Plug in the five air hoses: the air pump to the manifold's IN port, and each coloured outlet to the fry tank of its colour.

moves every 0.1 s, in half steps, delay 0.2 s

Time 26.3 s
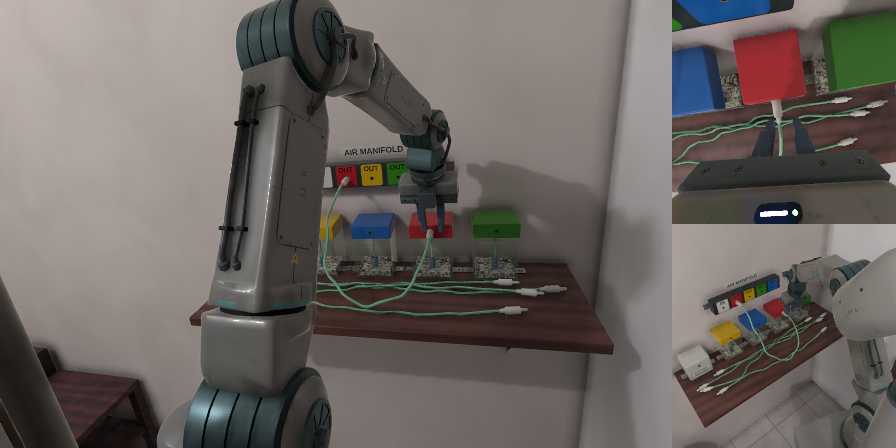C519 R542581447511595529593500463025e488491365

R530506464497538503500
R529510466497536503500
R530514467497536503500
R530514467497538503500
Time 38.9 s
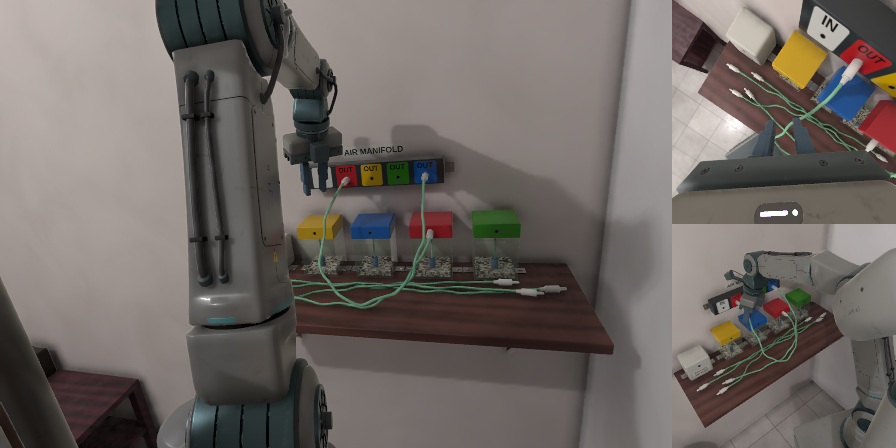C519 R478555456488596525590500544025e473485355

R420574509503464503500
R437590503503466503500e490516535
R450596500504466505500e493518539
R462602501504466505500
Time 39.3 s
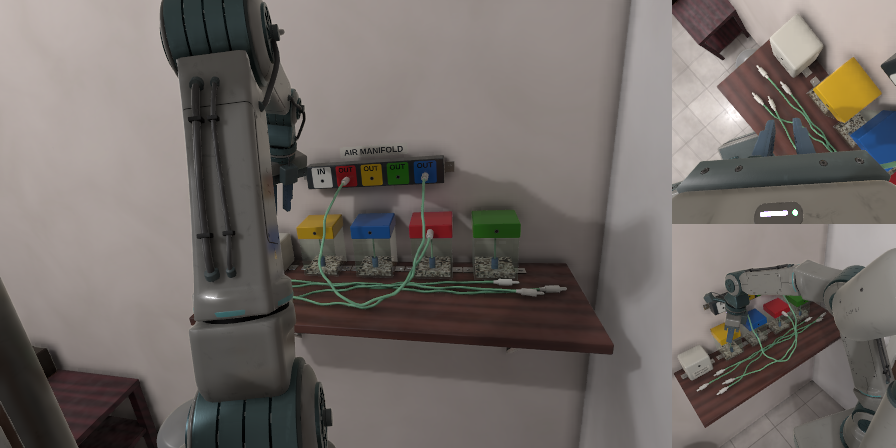C519 R458567459480595522575501566025e471488361

R472604500503466503500
R480600501501470502500
R489590499501478502500
R496564498
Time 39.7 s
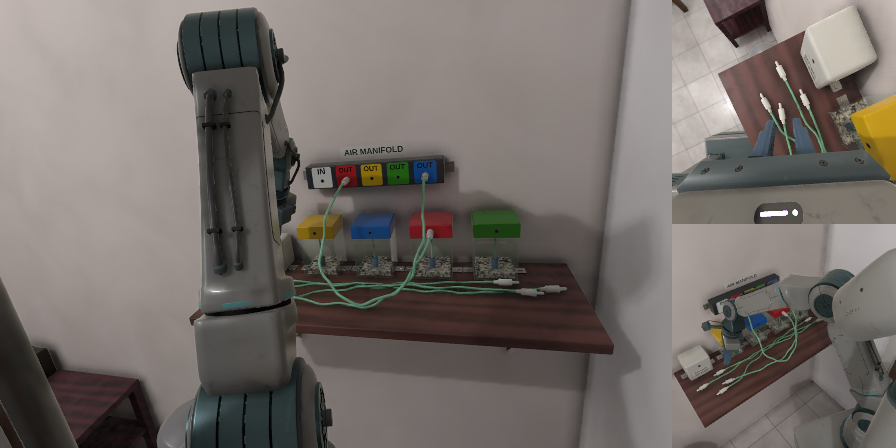C519 R449589459472594518556501583025e471492370

R502538499501498502500
R500516500
R500506500
hold
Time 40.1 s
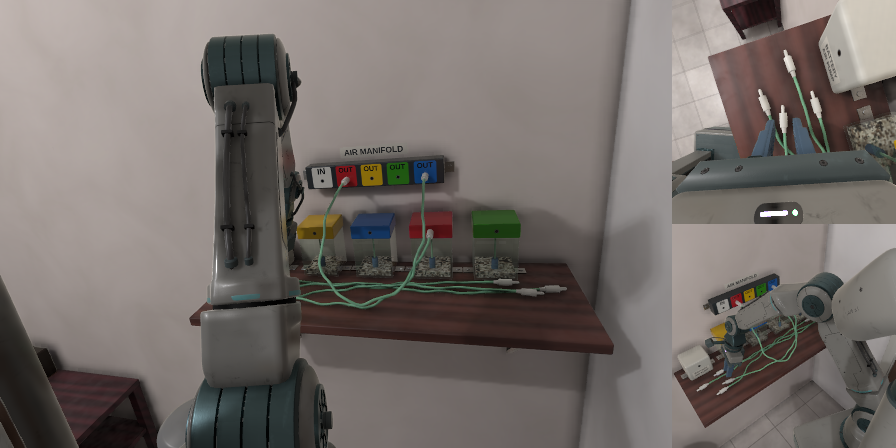C519 R447603459470594516548501588025e473497378

hold
hold
R500506500500500500497
R497516500
R497528500499502498500
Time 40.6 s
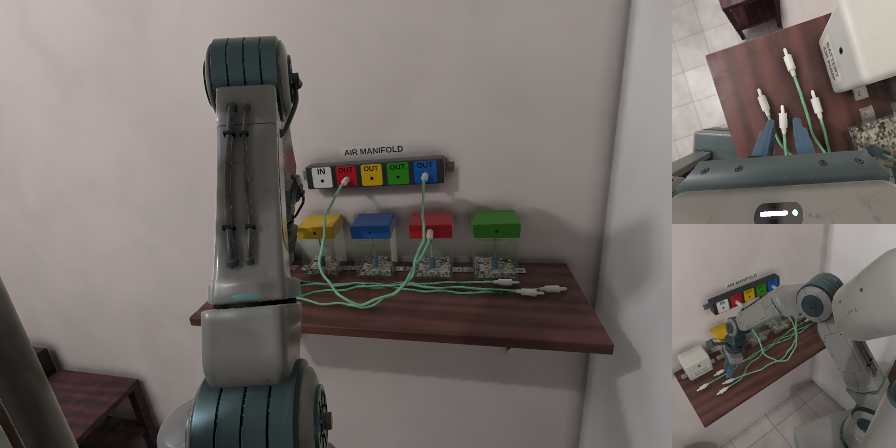C519 R447604459470594516548501588025e473497378

R497534500499504498500
R499532498
R500526500
R500520500
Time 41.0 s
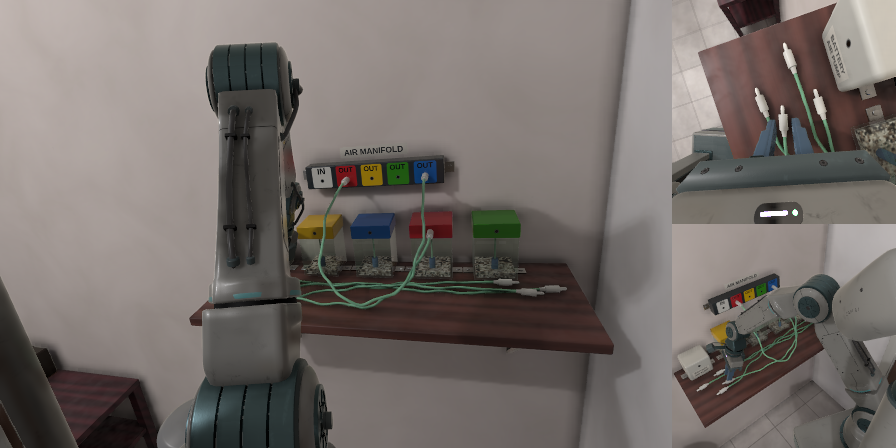C519 R447609459470594516549501587022e473499381

R500512500
R503504503
R504502505
R505502506
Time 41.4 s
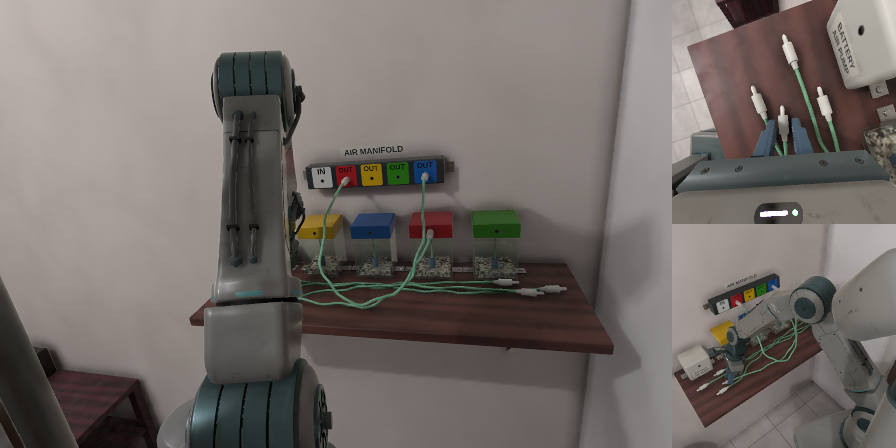C519 R447614459471594516549501587022e473501383

R504502505
R503506503
R501510502
R500510500
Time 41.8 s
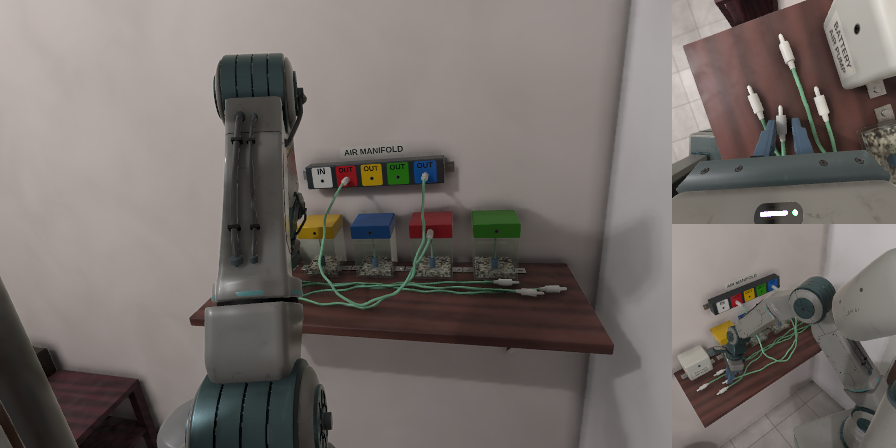C519 R448614460470594516549501587022e473502384

R500508500
hold
R500504500500500500478
hold
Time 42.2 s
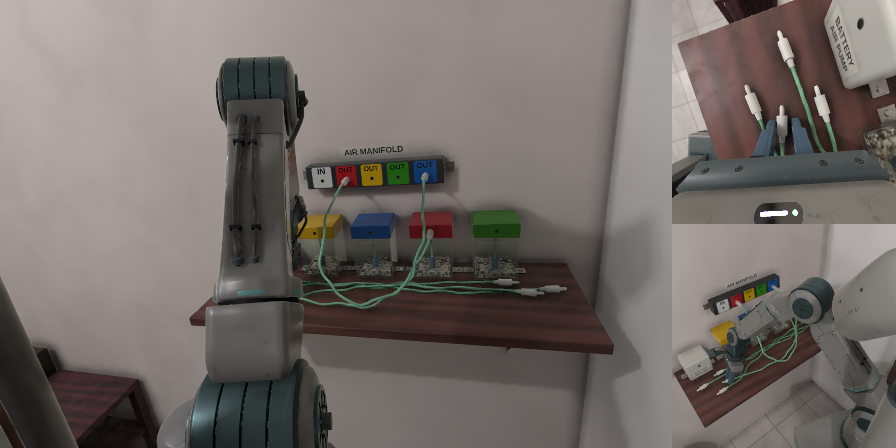C519 R448616460471594516549501587022e474502385

hold
hold
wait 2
R500488500
R500470500500502500500
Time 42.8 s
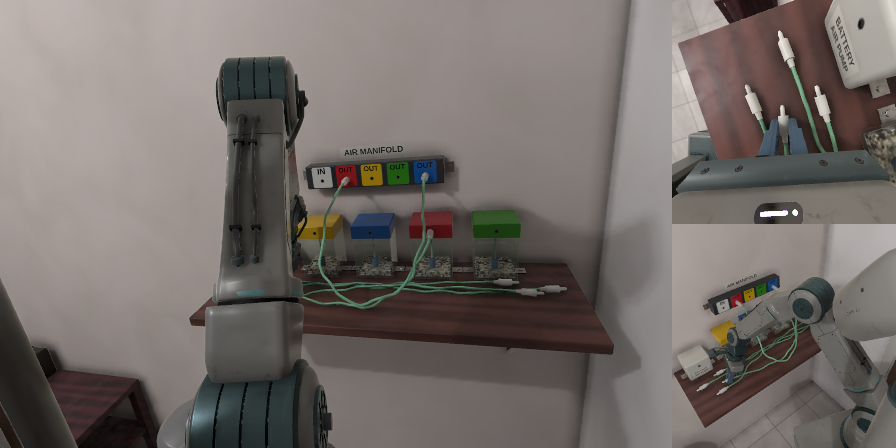C519 R448616460470594516549501587013e474502385

R504438499500510500500
R510412497499522498500e478462448
R518396493497530497500e476458437
R528394490497534497500e483460436
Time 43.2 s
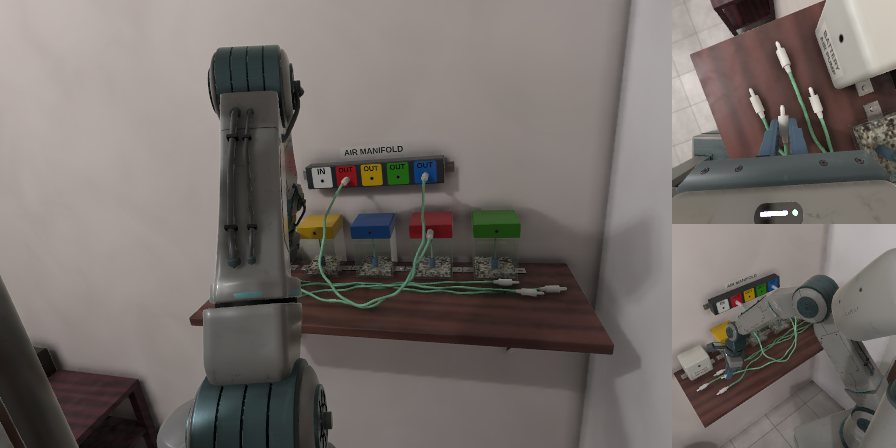C519 R448607460471594517554501584013e473499381

R544396490496536498500e492464437
R552400488496538498500
R555404485497538497500
R561406483497538497500
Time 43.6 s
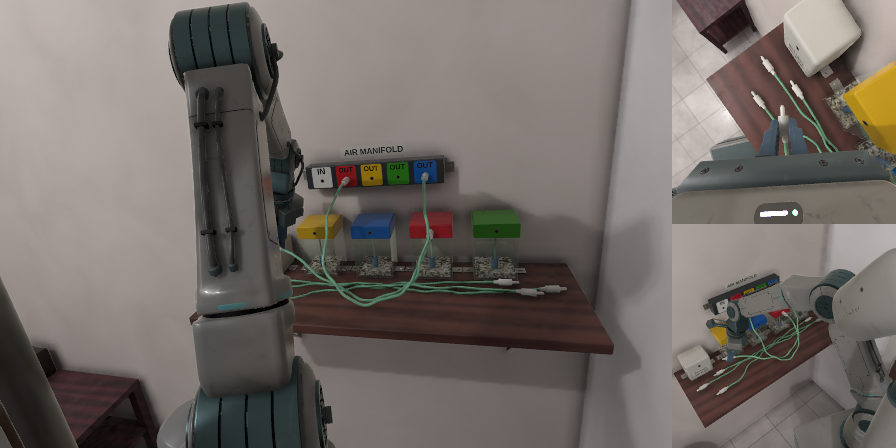C519 R455584458478595522574501567013e469491367

R567410484497538497500
R574416483497538497500
R583430478500538497500
R593446475503538500500
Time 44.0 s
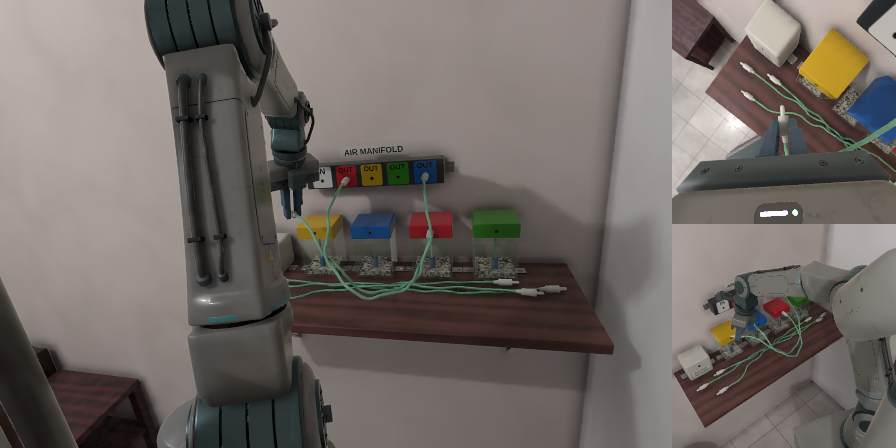C519 R469564455487596525590500544013e470486356

R600478474504538502500
R600512477504536499500
R581554482504536499500
R559584487506538501500
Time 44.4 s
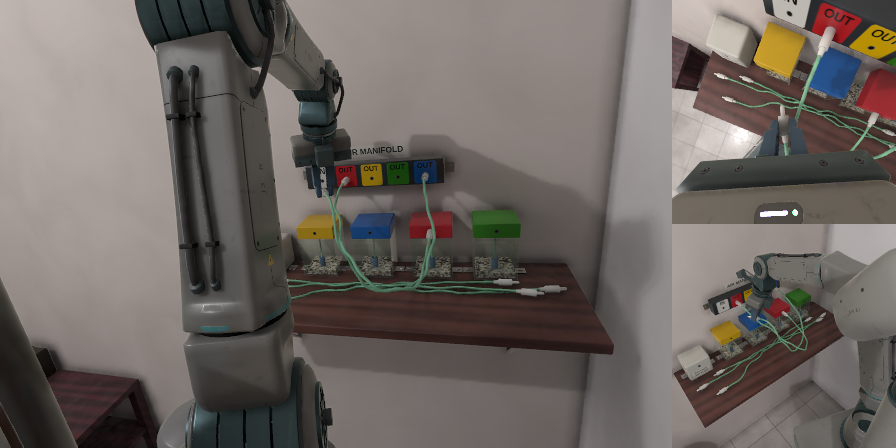C519 R489556449495595530599500516013e473483348

R537602498506538501500
R526604510504536499500
R520590525504532499500
R518570537503528500500
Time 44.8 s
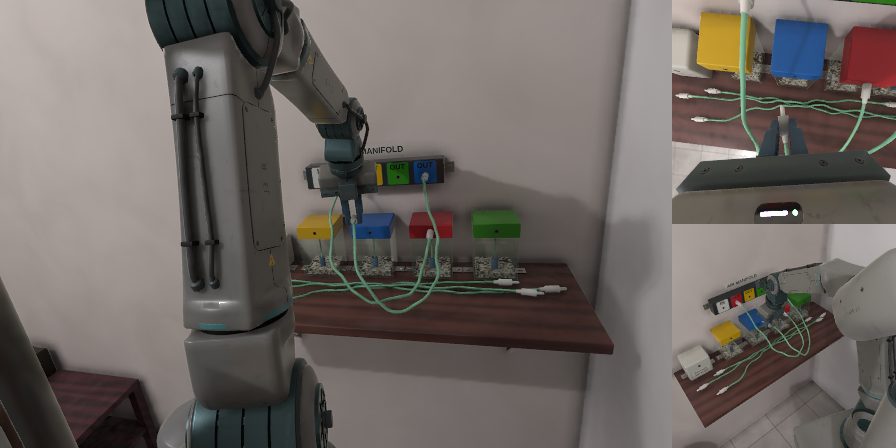C519 R501574448504594533599500488013e474484349

R514542535503516500500
R509520526
R505506512
R501502504500500500500
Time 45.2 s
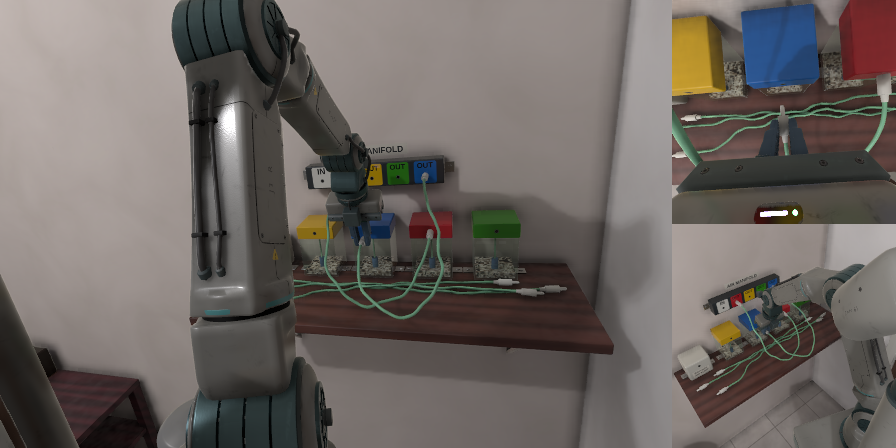C519 R504587454510594534596500472013e474488361

hold
hold
hold
hold
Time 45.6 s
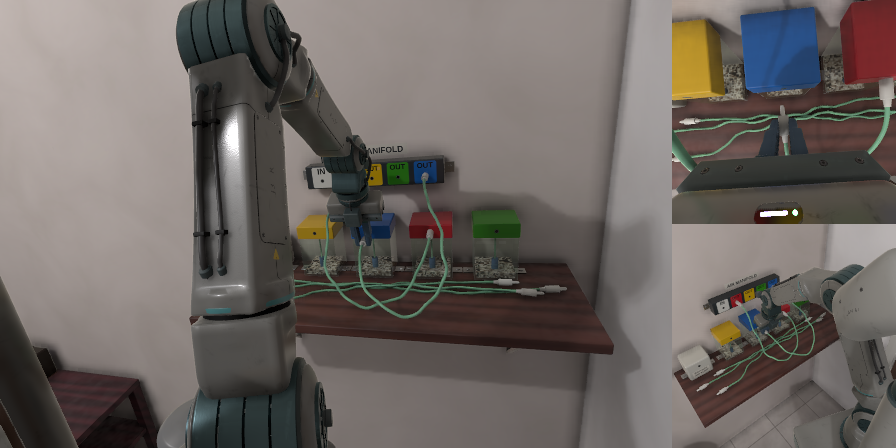C519 R505588456510593534596500472013e474489363

R505498506
R507498512e496506514
R510500518
R507500521
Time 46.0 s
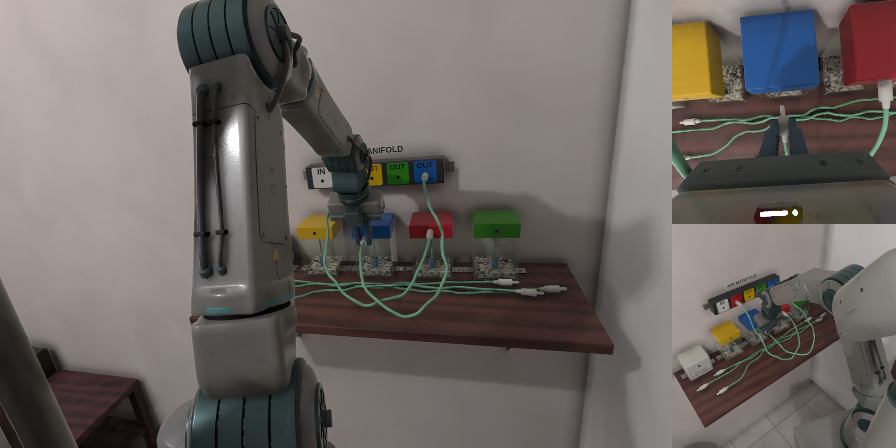C519 R505588456510593534596500472013e474489363

R507498518
R504500515
R505498512
R505498512
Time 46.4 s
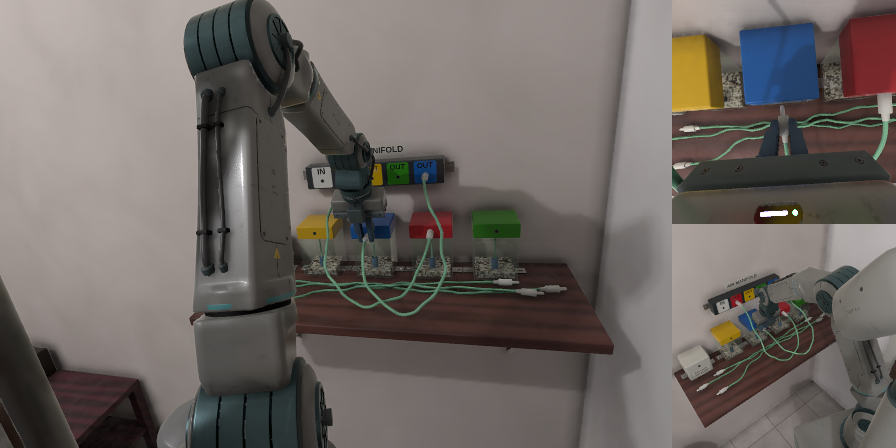C519 R507588460509594534596500473013e474491367

R504500515
R504500520
R505500525504500499500
R507500528507500499500
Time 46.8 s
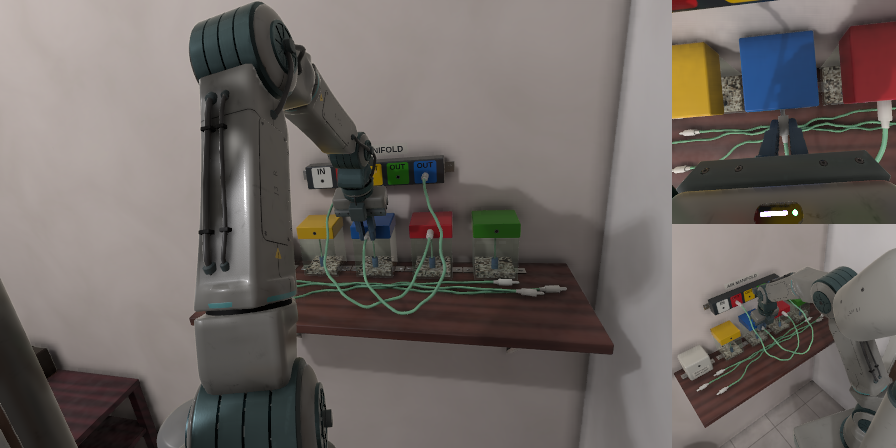C519 R508588463510594533596500472013e474492369

R508500532509500498500
R508500532507500496500
R508500532
hold
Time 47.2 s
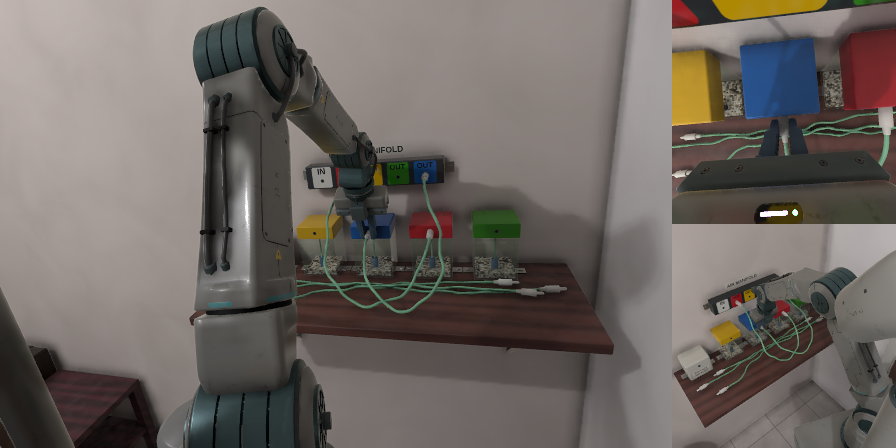C519 R508588464510593534596500472013e475493371

R508500532509500498500
hold
hold
R505500522506500498500
R503500513504500499500
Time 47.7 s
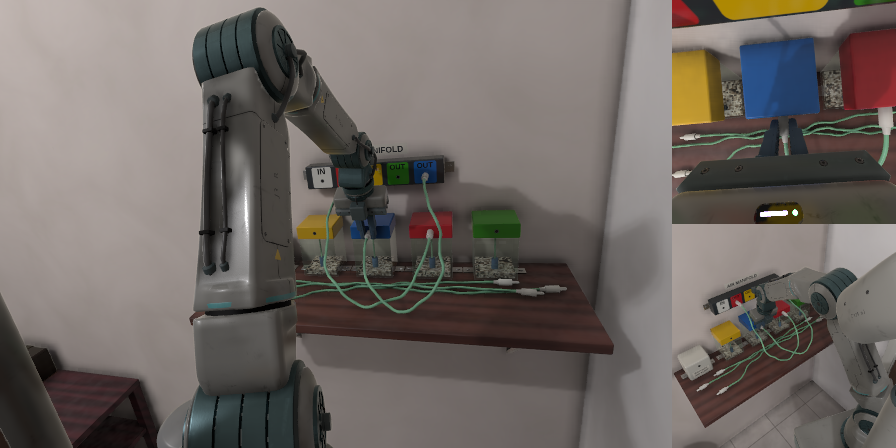C519 R508588464510593534596500472013e475493372

R499498506502500499500
R499498498500500500500
R499498498
hold
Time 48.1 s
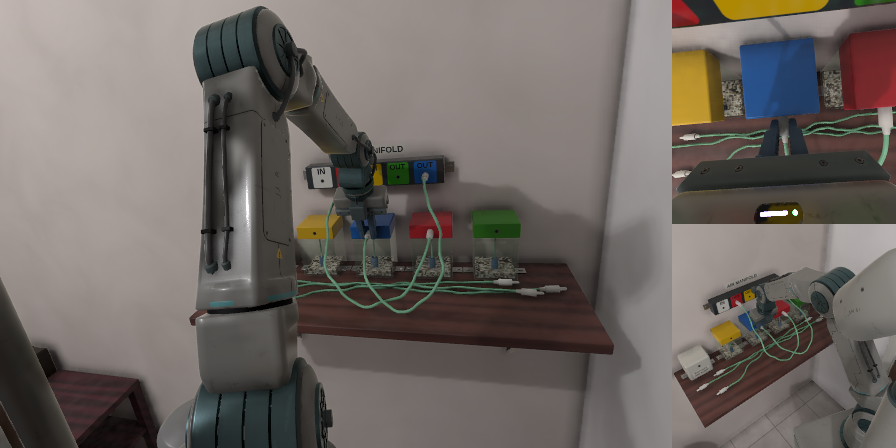C519 R508588464510594534596500472013e475493371

R499498498
hold
R499498498500500500512
hold
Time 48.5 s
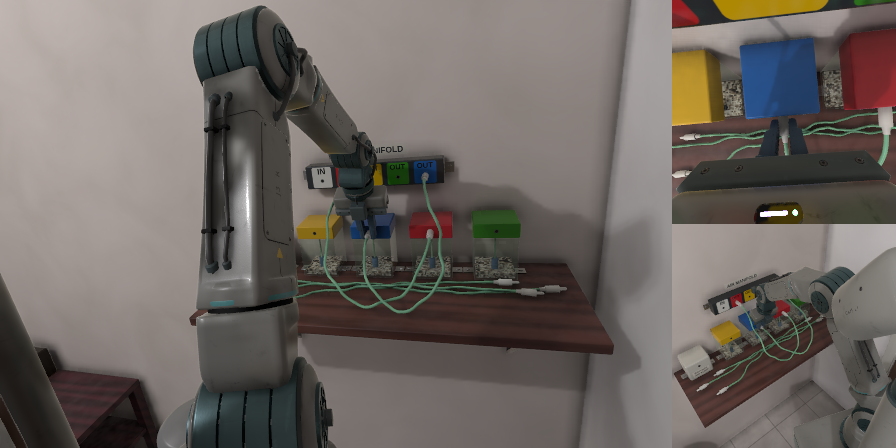C519 R508588464510593534596500472013e475492371

hold
hold
hold
hold
R498486491
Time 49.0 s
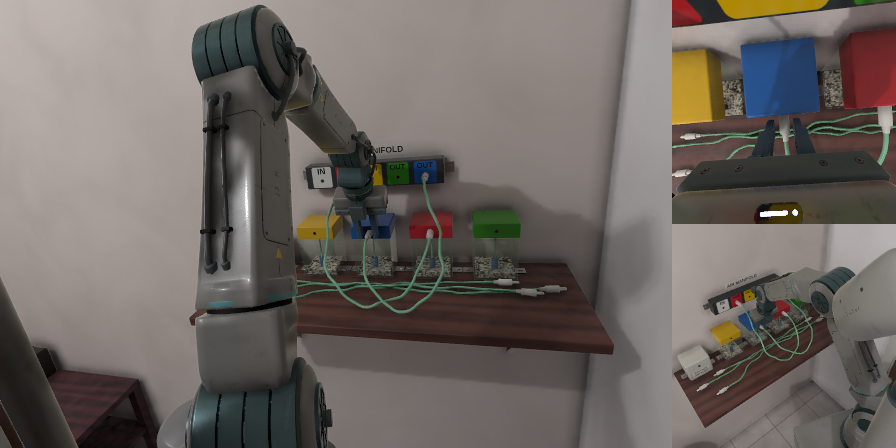C519 R508588464510593534596500472025e475492370

R495468481500498500500
R489444471497490500500
R484426462494480499500
R478416464494470499500
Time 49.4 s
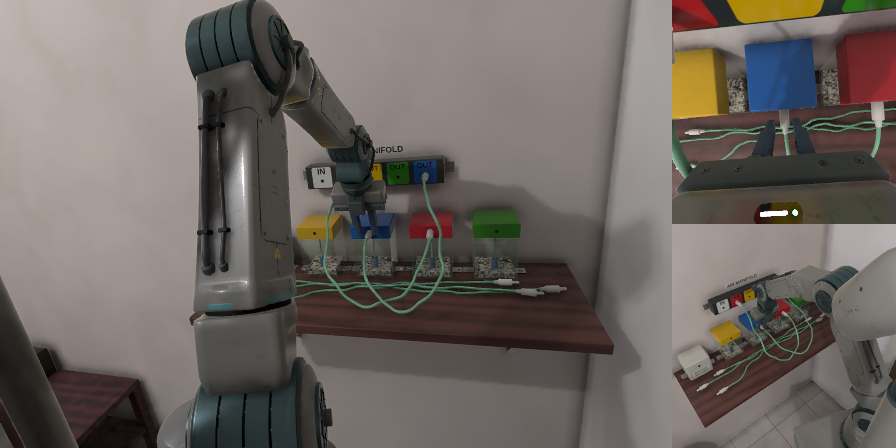C519 R507583462509594534596500473025e474491368

R472414469494464499500
R458418480492462499500
R443428490492462499500
R427448503492462499500
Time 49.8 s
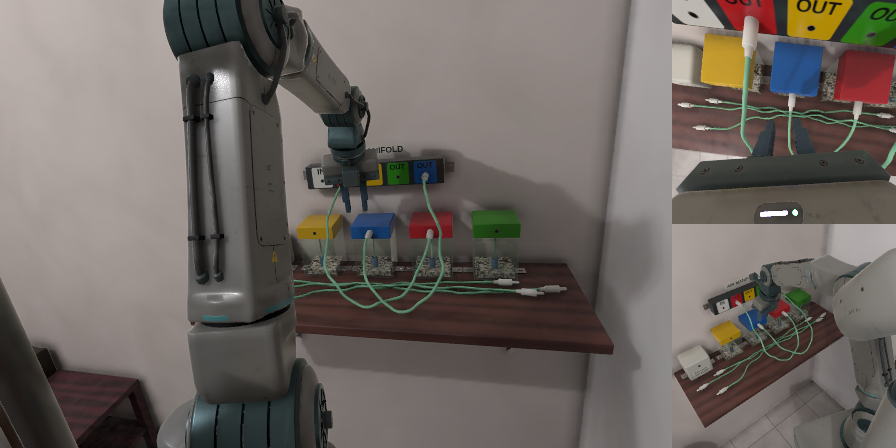C519 R502565455502595532600499496025e475486356

R415466513492464499500
R409486521492464499500
R405498524493462498500
R407512525493462498500
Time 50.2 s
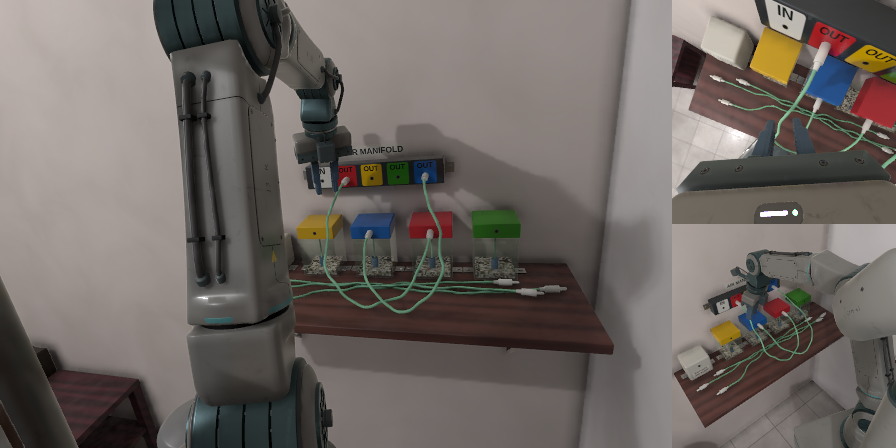C519 R485555456495597525597499524025e473485354

R408520527494462499500
R412532529497462500500
R415540526501462502500e478518536
R420548525503462500500
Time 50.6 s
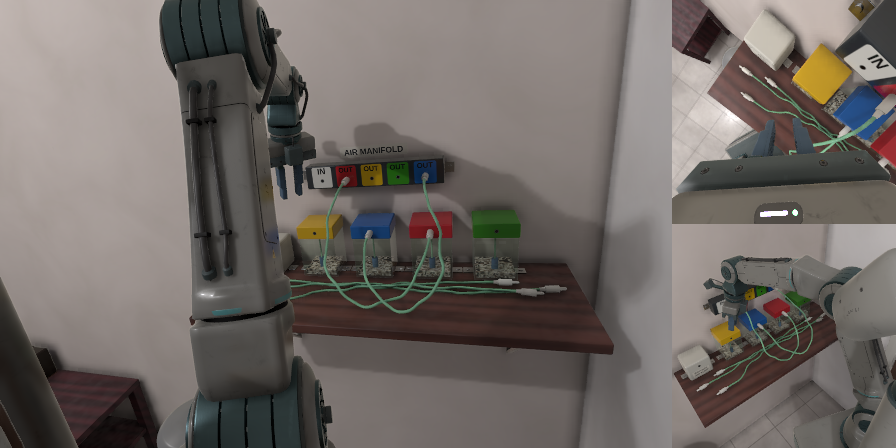C519 R465558462490598518586499551025e470488362

R422554525504462499500
R427560524504462499500
R428562523503462500500
R430566522503462500500
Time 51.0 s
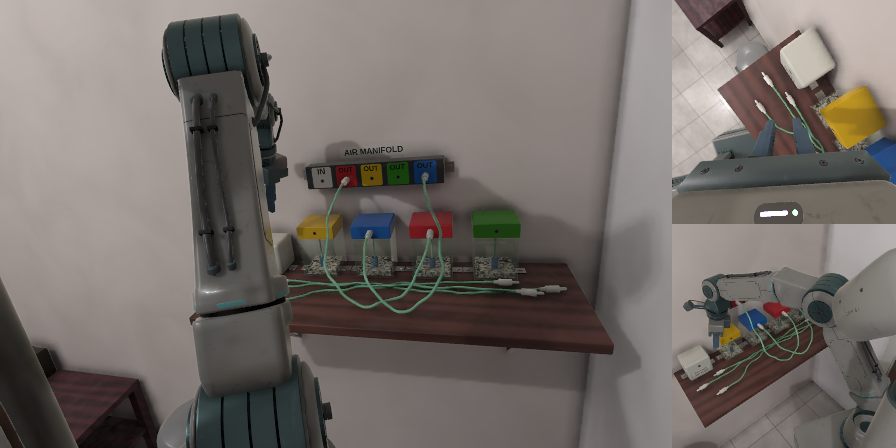C519 R448569467485597517568498573025e466492370

R435572522506462501500
R444576520506462501500
R454580517503464500500
R469582513502470499500
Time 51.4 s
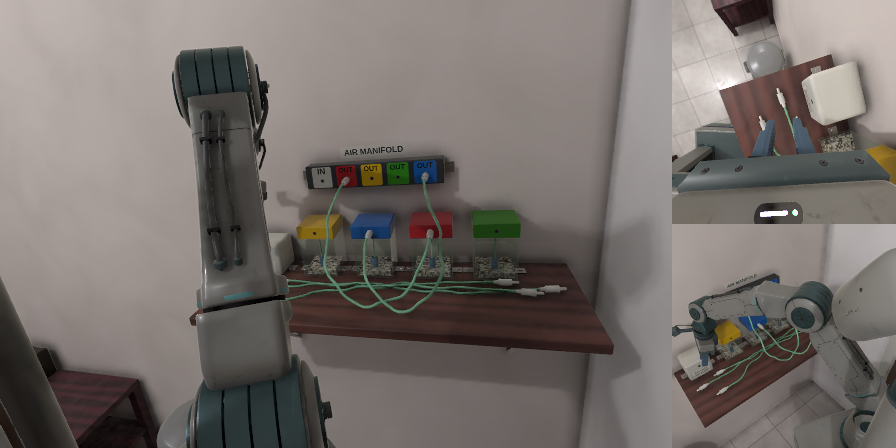C519 R433584472481597514545496589025e463499380

R482578510503476500500
R494558505
R500536503
R501518502500500500500
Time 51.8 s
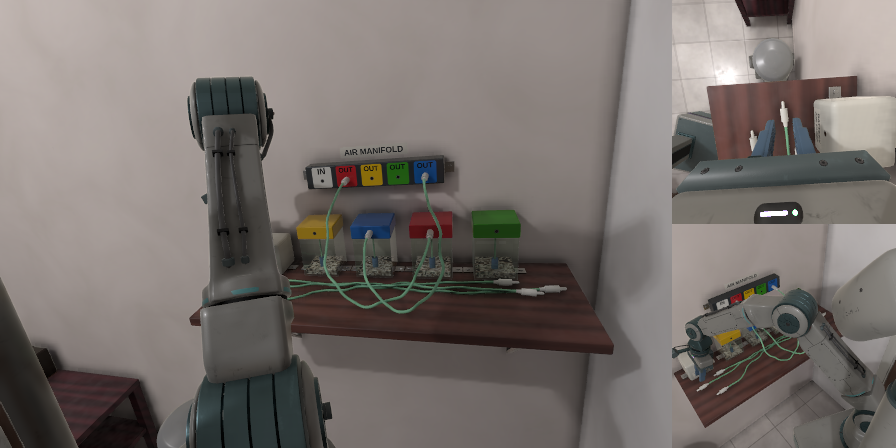C519 R427601474478597511525494597025e462507389

hold
hold
hold
hold
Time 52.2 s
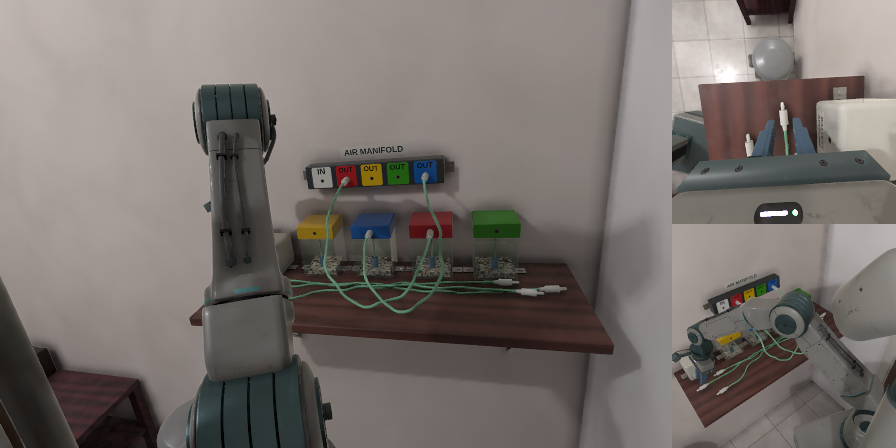C519 R427604475478597512525494597025e462509391

hold
R500510500
R500520500502498499500
R498534501
R497540503500498500500
R498540501500498500500
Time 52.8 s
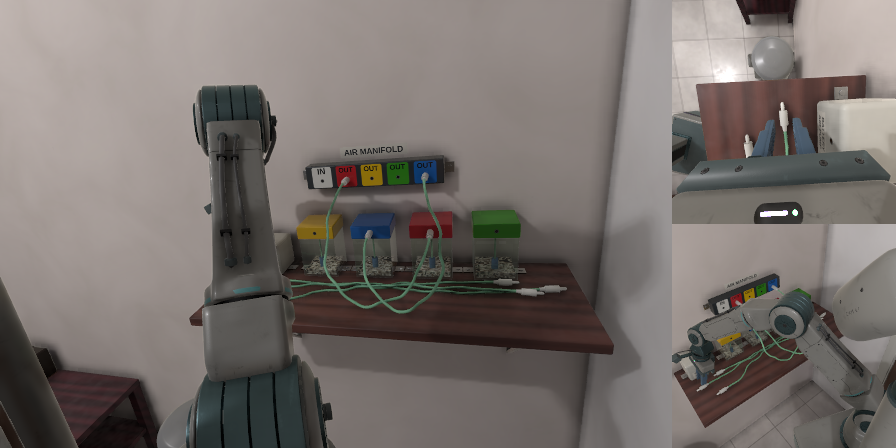C519 R427606475478597512524494597025e462510392

R501534502
R501524502
R501516502
hold
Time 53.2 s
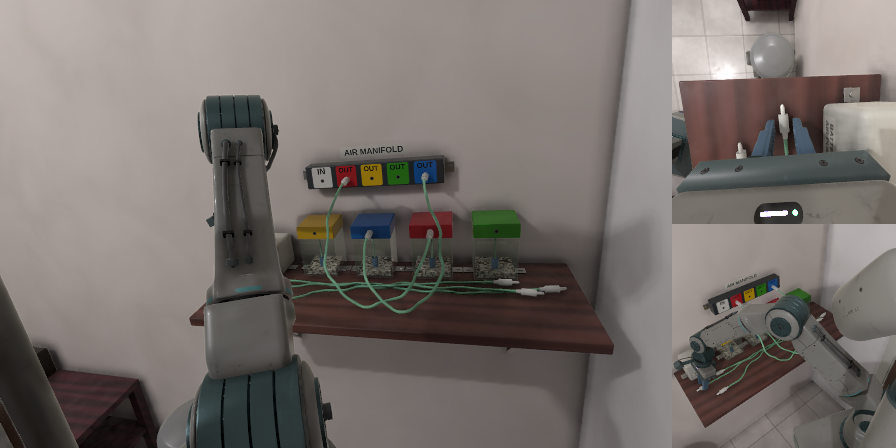C519 R427614475478597512523493597025e461513395

hold
R500502500500500500475
hold
R500502500
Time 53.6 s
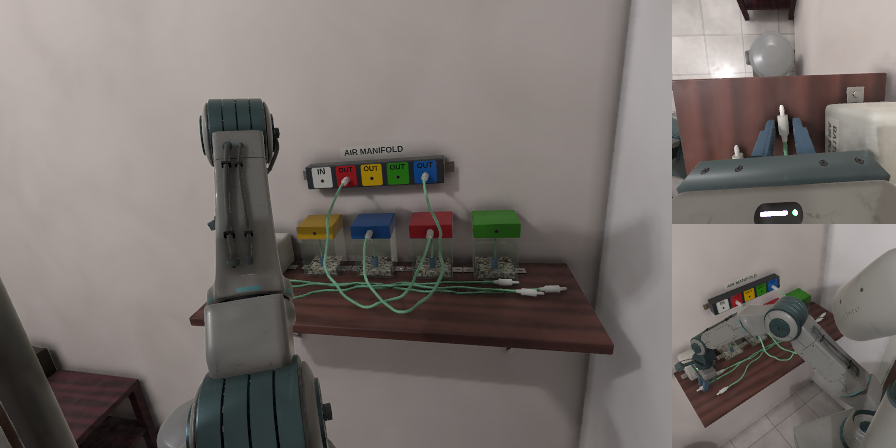C519 R427616476478597512523493597025e461514396

Re492500499
hold
hold
R499488496
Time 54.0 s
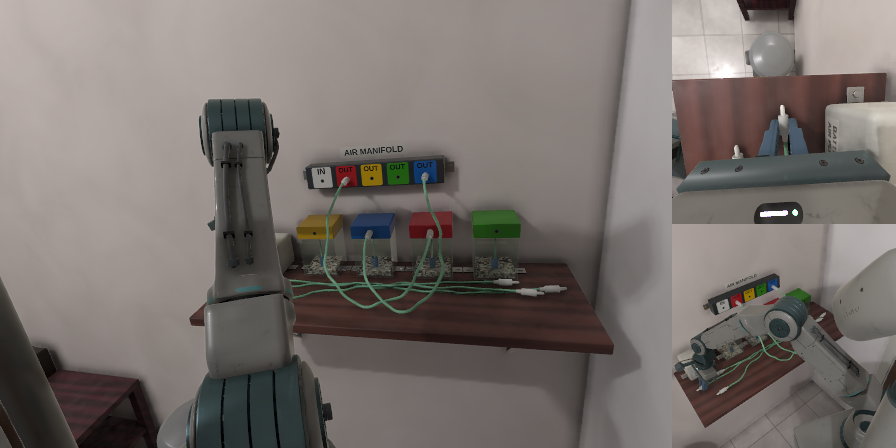C519 R427616476478597512523493597013e461514396

R499470493
R501440489499510498500
R508418485497522500500
R522406479496530501500
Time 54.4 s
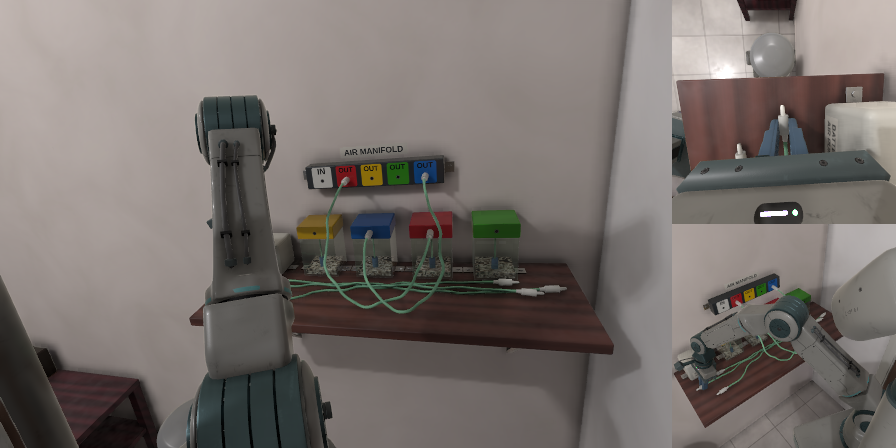C519 R427613475478597512523493597013e461512394

R539406478494534499500
R553412477494538499500
R563420476494538499500
R575426477496538498500
